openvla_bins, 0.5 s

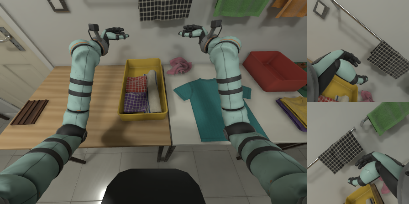R 127 -299 468, -87 -34 36, 49 -70 52, 39, tips 12 14 105, 18 65 105, 3 65 105. L -126 -295 477, 85 -36 38, 51 69 -51, 40, tips 13 -13 104, 18 -66 105, 3 -66 105. Base. Head 0 46. Camera 550, 0 -59 -81

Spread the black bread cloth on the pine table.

127 128 128 128 128 128 125 128 128 128 128 128 128 128 128 128 127 128 128 128 128 128 126 128 128 128 128 128 128 128 128 128 128 86 128 128 128
